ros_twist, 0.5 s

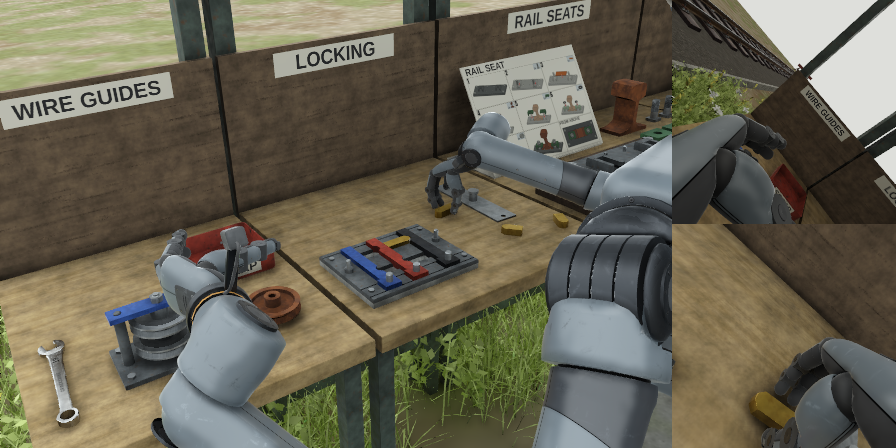R 689 -364 24, 0 0 -100, 99 -12 0, 35, tips 17 21 123, 26 73 124, 6 72 125, -13 40 66. L 457 386 308, 48 -87 -11, -87 -49 10, 96, tips 17 13 122, 29 -106 123, 6 -107 125, -18 -107 121. Base. Camera -129 744 663, 66 -61 -44, -70 -71 -6

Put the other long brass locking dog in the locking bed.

right_twist: {linear: {x: 0.001, y: 0.000, z: -0.005}, angular: {x: 0.00, y: 0.00, z: 0.00}}
right_gripper: {position: 0.023}
right_thumb: {thumb_x: 0.000, thumb_y: 0.005, thumb_z: 0.002}
right_index: {index_x: -0.001, index_y: -0.012, index_z: 0.001}
right_middle: {middle_x: 0.000, middle_y: -0.010, middle_z: 0.002}
right_ring: {ring_x: 0.000, ring_y: 0.000, ring_z: 0.003}
left_twist: {linear: {x: 0.000, y: 0.000, z: 0.000}, angular: {x: 0.00, y: 0.00, z: 0.00}}
left_gripper: {position: 0.096}
left_thumb: {thumb_x: 0.000, thumb_y: 0.000, thumb_z: 0.000}
left_index: {index_x: 0.000, index_y: 0.000, index_z: 0.000}
left_middle: {middle_x: 0.000, middle_y: 0.000, middle_z: 0.000}
left_ring: {ring_x: 0.000, ring_y: 0.000, ring_z: 0.000}
cmd_vel: {linear: {x: 0.000, y: 0.000}, angular: {z: 0.000}}
